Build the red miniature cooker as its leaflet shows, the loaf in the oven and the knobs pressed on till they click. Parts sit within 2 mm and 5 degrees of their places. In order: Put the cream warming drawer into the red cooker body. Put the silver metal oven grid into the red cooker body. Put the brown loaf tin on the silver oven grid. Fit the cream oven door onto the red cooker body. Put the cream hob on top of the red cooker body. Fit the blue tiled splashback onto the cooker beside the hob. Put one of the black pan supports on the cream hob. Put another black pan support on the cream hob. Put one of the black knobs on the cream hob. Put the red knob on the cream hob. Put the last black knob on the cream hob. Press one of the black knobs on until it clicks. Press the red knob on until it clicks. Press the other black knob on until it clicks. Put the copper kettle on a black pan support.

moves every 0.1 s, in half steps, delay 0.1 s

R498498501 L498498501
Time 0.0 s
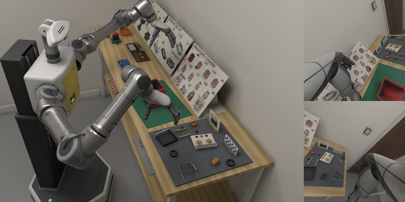C539 R515698465500600500600500492103t509490633i525612635m507613635r489613631e439693413 L521693611500600500400500508104t509510633i525388635m506387635r489387631e461687683

B500499503
B500496509
B500492519
B500487528
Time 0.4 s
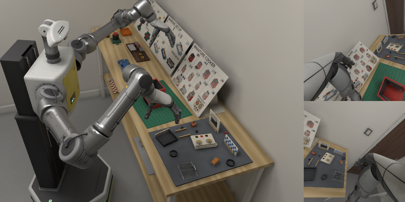C539 R516698467500600500600500494103t509490633i525612635m507613635r489613631e440693413 L520693613500600500400500506104t509510633i525388635m506387635r489387631e459687683

B501483537
L496498497 B501480546
B501477553
B501474560
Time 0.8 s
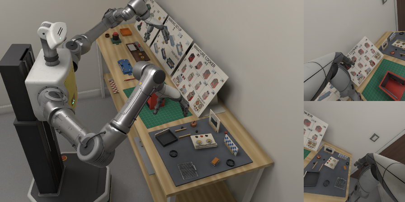C539 R526698477500600500600500506103t509490633i525612635m507613635r489613631e456693414 L511693623500600500400500494104t509510633i525388635m506387635r489387631e444687685

B502471566
B502469571
B502468575
B502466578
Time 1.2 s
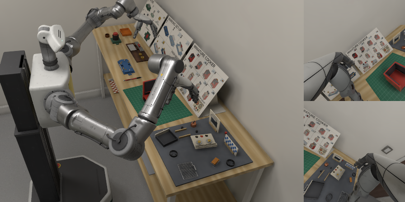C539 R539698498500600500596500527103t509490633i525612635m507613635r489613631e482693421 L494693637500600500404500473104t509510633i525388635m506387635r489387631e417687684

B502465579
B503465580
B503466580
B502467577
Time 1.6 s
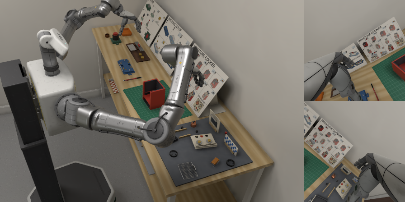C539 R549698524500600500587500549103t509490633i525612635m507613635r489613631e512693437 L471693649500600500413500451104t509510633i525388635m506387635r489387631e385687676

B502468574
B502469571
B502472565
B501474559
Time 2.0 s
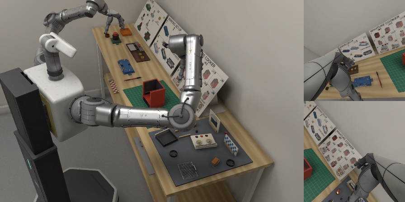C539 R551698551500600500574500568103t509490633i525612635m507613635r489613631e535693457 L448693655500600500426500433104t509510633i525388635m506387635r489387631e357687662

B501477552
B501481544
B501485535
B500488527
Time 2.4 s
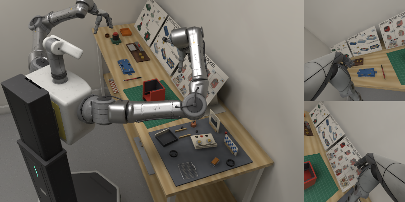C539 R550698568500600500563500578103t509490633i525612635m507613635r489613631e549693475 L432693656500600500437500422104t509510633i525388635m506387635r489387631e340687648

B500492518
B500497508
hold
hold
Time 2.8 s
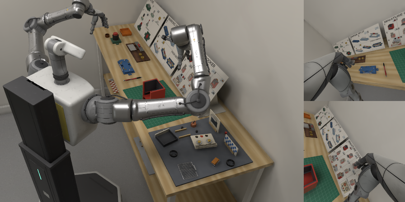C539 R549698573500600500559500581103t509490633i525612635m507613635r489613631e553693482 L427693655500600500441500420104t509510633i525388635m506387635r489387631e335687642

hold
hold
hold
hold
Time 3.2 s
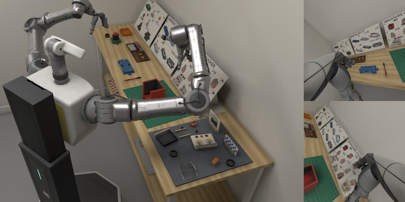C539 R549698573500600500559500581103t509490633i525612635m507613635r489613631e553693481 L427693655500600500441500420104t509510633i525388635m506387635r489387631e335687642

Rr499483501
Rr499454491
Ri501500500r500434460
Rr501450443
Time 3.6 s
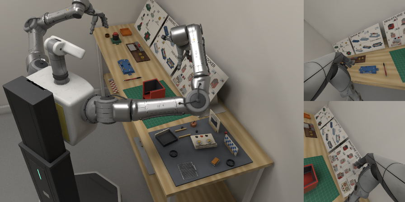C539 R549698573500600500559500581103t509490633i525612635m507613635r488580628e553693481 L427693655500600500441500420104t509510633i525388635m506387635r489387631e335687642

Rr502478452
hold
Rr501500493
Rt500503501i500499501m500499500r500500498
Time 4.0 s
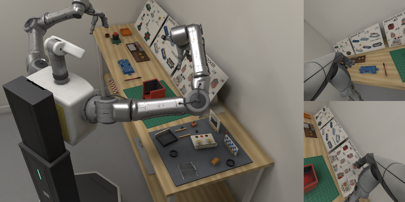C539 R549698573500600500559500581103t509490633i526612635m507613635r489543573e553693481 L427693655500600500441500420104t509510633i525388635m506387635r489387631e335687642

R491506487500504500500t501506501i500495501m500495500 L495498498
R482516469502512499500t501509501i500492501m500492500 L492498497500498500500
R472534453503524496500t502510500i500491500m500490500 L486498494500496500500
R467550443503538496500t502509499m500490500 L479498493500496500500
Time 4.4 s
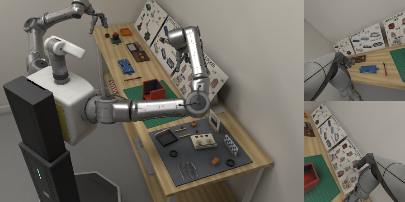C539 R547701569501600501565499576090t510498634i525602638m506607635r489543572e553693478 L426693655500600500441500419104t509510633i525388635m506387635r489387631e334687642

R464560442503548496500t501509500m500489500e494488456 L472498494500494500500
R466564445503554496500t501509500i500497499m500489500e492476470 L469498495500492500500
R469564451502556495500t502510500i500493499m500489500e493468490 L464498495500492500500
R471564454502558495500t502510500i500490500m500489500e496466509 L461500493500492500500
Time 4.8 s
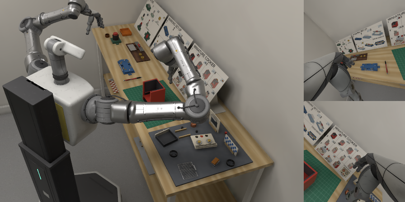C539 R540713558504600503585495552073t512507634i526600636m506595635r489543572e551691468 L421693654500600500445500417104t509510633i525388635m506387635r489387631e329687640

R472562458500560496500t502510500i500490500m500489500e499470534 L456500493500490500500
R473560460499560494500t502509500i500490500m500489500e501472551 L454498494500488500500
R475560463497560495500t501509500i500489500m500495500e494452561 L454498492500488500500
R476560465497560495500t500503500i500489500m500495500e487436569 L453498490500490500500
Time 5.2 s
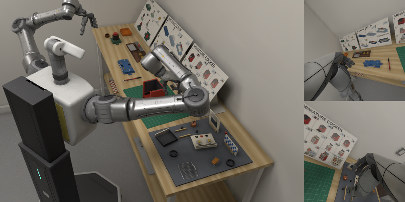C539 R534730548510599502599490504045t514521634i526585636m506579635r489543572e551684472 L411693653500600500452500412104t509510633i525388635m506387635r489387631e321685636

R477560462496562493500t500502500i500495500m500497500e486442576 L454496492500490500500
R477562462495562494500t500502500i500495500e489464581 L455498491498490501500
R480564463495560494500t500507499i500496499m500497499r500500499e493488580 L458498492498490501500
R480568465495560494500t500499500i500499500m500499500e495502576 L460498491501490502500
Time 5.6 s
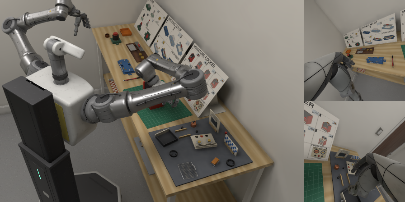C539 R529744539514599495590485459035t514525634i526577636m506576635r489543572e548673487 L401693651500600500459500409104t509510633i525388635m506387635r489387631e311682629

R478576464494558496500t500501500i500499500e494506572 L462498490501490502500
R477580462494554496500e492506569 L464498491500492500500
R481574467495546498500t500501500r500500501e491508558 L470498493500494500500
R484568472497536499500e494516546 L475498495500494500500
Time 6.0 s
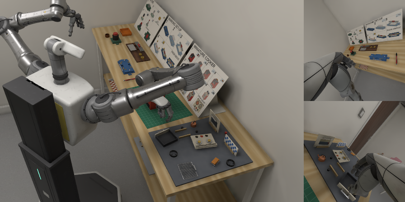C539 R525761531514598485565480427032t515526634i526575635m506575635r489543571e547673502 L393693650500600500466500406104t509510633i525388635m506387635r489387631e303679622

R488552479497524499500 L484498495
R493534486498514501500 L491498496500496500500
R496518491 L494498496
hold
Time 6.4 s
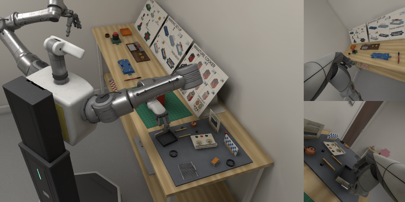C539 R522771527512598482552478418032t515526634i526575635m506575635r489543572e546678509 L390693649500600500469500405104t509510633i525388635m506387635r489387631e299677617

R499498498500500500500
hold
hold
L501498497
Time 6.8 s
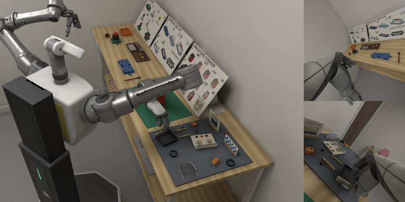C539 R522771527512598482552478418032t515526634i526575635m506575635r489543572e546678509 L390693649500600500469500405104t509510633i525388635m506387635r489387631e299677617

R499504498
R496516497
R496524497
R496526497
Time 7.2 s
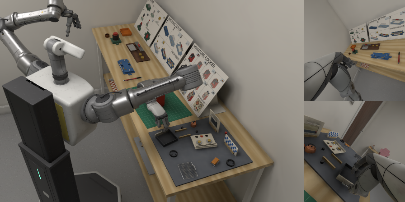C539 R522774527512598482552478418032t515526634i526575635m506575635r489543572e547680510 L390693649500600500469500405104t509510633i525388635m506387635r489387631e299677617

R496524497
R498522496
R498520496
R499516498
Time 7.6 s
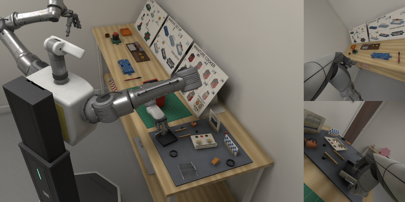C539 R521779527512598481552478418032t515526634i526575635m506575635r489543572e547684512 L390693649500600500469500405104t509510633i525388635m506387635r489387631e299677617

R502510499
R501506497
Rt500499501
Rt500498501
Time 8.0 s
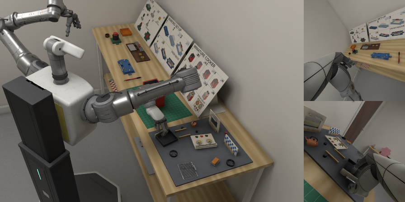C539 R521781527512598482552478417030t515528634i526575635m506575635r489543572e547685513 L389693649500600500469500405104t509510633i525388635m506387635r489387631e299677617

Rt500500501i500497500m500497500
Rt500503501i500495500m500495500
Ri500495500m500495500
Rt501504500i500495500m500495500
Rt501506500i500495500m500495500
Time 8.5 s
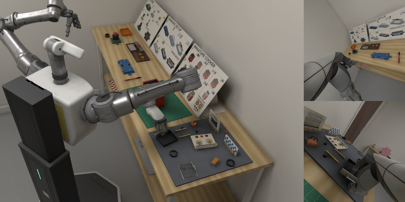C539 R521781527512598482552479417025t515529635i526571636m506571635r489543572e547685513 L389693649500600500469500405104t509510633i525388635m506387635r489387631e299677617

Ri500495500m500495500
Rt501505500i500494500m500495500
Rt500500499i500494500m500495500
Rt500504499i500498499m500499499
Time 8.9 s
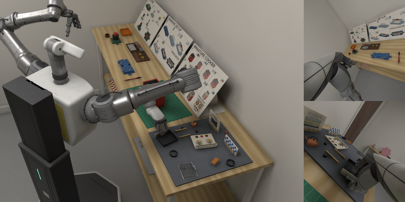C539 R521781527512598482552479417015t516534635i526565636m506565636r489543572e547685513 L390693649500600500469500405104t509510633i525388635m506387635r489387631e299677617

Rt501511497i499496498m500497498r500501498
Rt502518495i498494497m500495496r500500497
Rt502518494i498493497m500492496r500500497
R503498496t501517495i498491497r500500497
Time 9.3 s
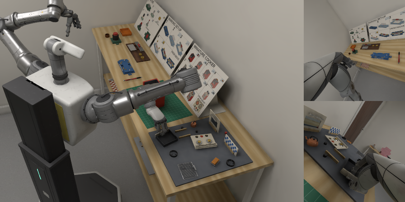C539 R521781527512598482552479417012t516536634i525564635m507565635r489544569e547686513 L390693649500600500469500405104t509510633i525388635m506387635r489387631e299677617

R501490497t501516495r500500497
R501482497t501516495r500500497
R499474498t501516495r500500497
R499472498t501516495r500501497
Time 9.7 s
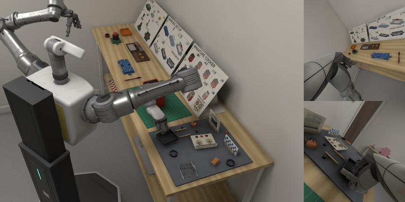C539 R522779527512598482552478417012t516536634i525564635m507564635r489544566e547684512 L390693649500600500469500405104t509510633i525388635m506387635r489387631e299677617

R499474498t501516495m499492497r500501497
R499482498t501516495r500501497
Rt501516495
R501498497t501516495r500501498
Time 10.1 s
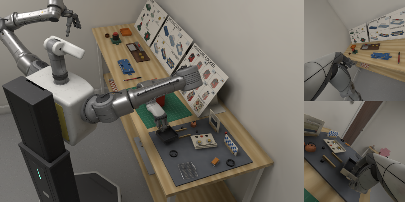C539 R521774527512598482552478418012t516536634i525564635m507564635r489545562e547681510 L390693649500600500469500405104t509510633i525388635m506387635r489387631e299677617

Rt501516495
Rt501516495r500502499
Rt501516495
Rt501516495
R498498496t501516495
Rt501516495
Rt501516495
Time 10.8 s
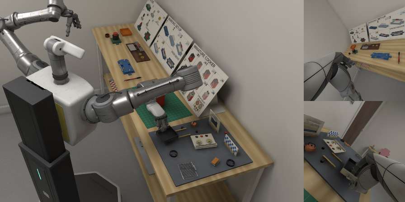C539 R521774527512598482552478418012t516536634i525564635m506564635r489547560e547681510 L390693649500600500469500405104t509510633i525388635m506387635r489387631e299677617

R501498497t500516495
Rt500516495
R499498498t500516495
R493484504t500516495e495486507
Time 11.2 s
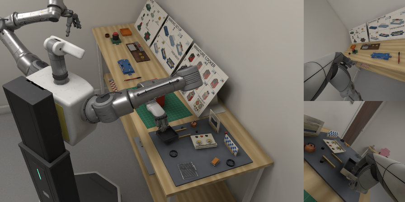C539 R522774527512598482552478418012t516536634i525564635m506564635r489547560e547681510 L390693649500600500469500405104t509510633i525388635m506387635r489387631e299677617

R485464510t500516495e488474512
R463448525t500516495e475454535
R443438542t500516495e461446557
R427436556t500516495e453454572
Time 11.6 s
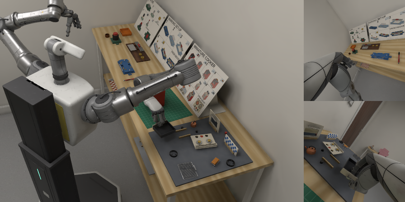C539 R516765531512598482552478417012t516536634i525564635m506564635r489547560e544675513 L390693649500600500469500405104t509510633i525388635m506387635r489387631e299677617

R419440562t500516495e438446582
R417450566501490502500t500516495m500493497e429450587
R416458569501478502500t500516495e422458586
R422470568501462502500t500516495e408454584
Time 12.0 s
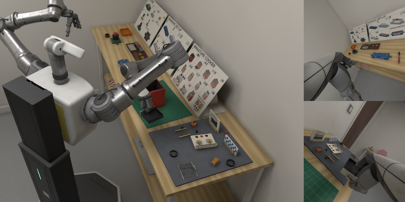C539 R498753545513598482557478421012t516536634i525564635m507564635r489547560e531663530 L390693650500600500469500405104t509510633i525388635m506387635r489387631e299677617

R428480562501448502500t500516495e408462575
R435492559501442502500t500516495i499492497e420480564
R443502555501440502500t500516495
R451514554502438504500t499516495
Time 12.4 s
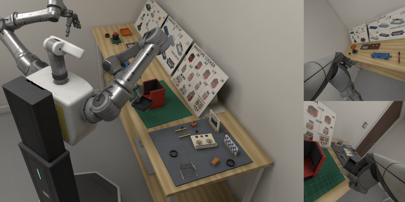C539 R485750558518598487579478443012t516536634i525564635m507564635r489547560e511655547 L389693650500600500469500405104t509510633i525388635m506387635r489387631e299677617

R457526553504436503500t499516495
R467540550503436501500t499516495
R478552545503436501500t499516495
R490564538502438504500t499516495e476526528
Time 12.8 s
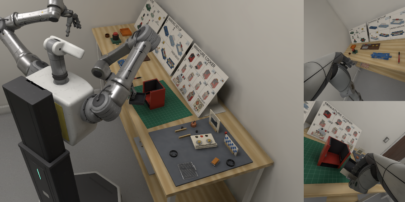C539 R474757572521598498598479492012t516536634i525564635m507564635r489547560e499657557 L390693649500600500469500405104t509510633i525388635m506387635r489387631e299677618

R500574531502440504500t499516495e486532525
R509574522503448501500t499516495e500542522
R514568515503460501500t499516495
R515554508501472502500t499516495e518544509
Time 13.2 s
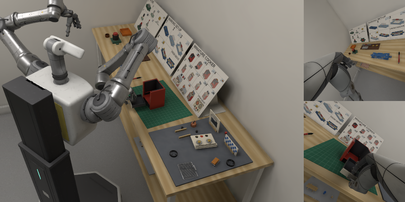C539 R474773579518598506593481532012t516536634i525564635m507564635r489547560e496664562 L390693649500600500469500405104t509510633i525388635m506387635r489387631e299677618

R513538503501482502500t499516495e520538504
R506522499503492501500t499516495e517524503
Rt499516495e505510502
R501500497t499516495
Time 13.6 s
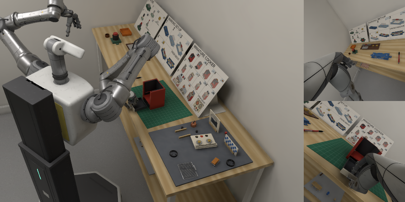C539 R476780580517598509589481542012t516536634i525564635m507564635r489547560e499672564 L390693649500600500469500405104t509510633i525388635m506387635r489387631e299677617

Rt499516495
Rt499516495
Rt499516495
R502498499t499516495
R504498503498502501500t499516495
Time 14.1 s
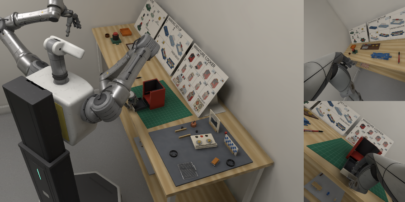C539 R476781580517598509589481542012t516536634i525564635m507564635r489547560e499672564 L390693649500600500469500405104t509510633i525388635m506387635r489387631e299677617

R505498502496502502500t499516495
R507500501t499516495
R507500501t499516495
R510498502t499516495
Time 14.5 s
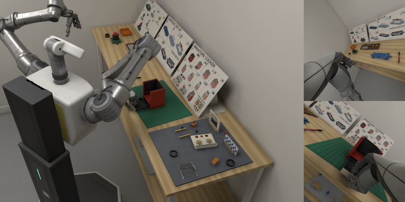C539 R478781581516598507589483542012t516536634i525564635m507564635r489547560e501672563 L390693649500600500469500405104t509510633i525388635m506387635r489387631e299677617

R513498503500500500500t499516495
R515498504t499516495
R515498504t499516495
R518498505t499516495
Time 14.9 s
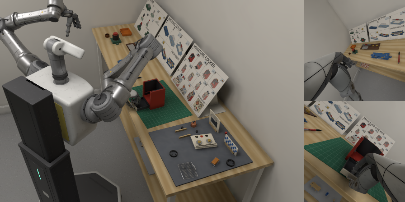C539 R480781582516598507589483542012t516536634i525564635m507564635r489547560e503671562 L390693649500600500469500405104t509510633i525388635m506387635r489387631e299677617

R521498507t499516495
R524498508t499516495
R524500508t499516495
R527500509t499516495
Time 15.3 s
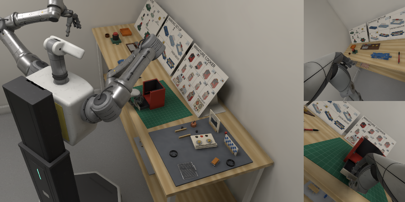C539 R485781584516598507589483542012t516536634i525564635m507564635r489547560e506670559 L390693649500600500469500405104t509510633i525388635m506387635r489387631e299677617

R527498509t499516495
R523498506t499516495
R518498505t499516495
Rt499516495
